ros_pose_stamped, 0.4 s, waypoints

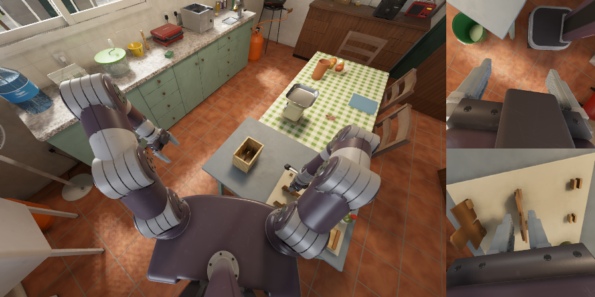R 318 -358 97, 0 0 -100, 85 -52 0, 26. L 360 300 306, -5 -40 -92, -99 14 0, 94. Base. Camera 11 7 946, 52 6 -85, 11 -99 0
right_pose: {position: {x: 0.3184, y: -0.3579, z: 0.0967}, orientation: {x: -0.872, y: -0.489, z: 0.001, w: 0.000}}
right_gripper: {position: 0.0257}
left_pose: {position: {x: 0.3602, y: 0.3002, z: 0.3064}, orientation: {x: 0.643, y: -0.738, z: 0.135, w: 0.153}}
left_gripper: {position: 0.0940}
base: {forward: 0.0000, left: 0.0000, turn_left: 0.000}

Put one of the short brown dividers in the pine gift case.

right_pose: {position: {x: 0.3184, y: -0.3580, z: 0.0934}, orientation: {x: -0.870, y: -0.493, z: -0.001, w: -0.002}}
left_pose: {position: {x: 0.3609, y: 0.3007, z: 0.3063}, orientation: {x: 0.643, y: -0.739, z: 0.135, w: 0.153}}
base: {forward: 0.0005, left: 0.0005, turn_left: 0.001}
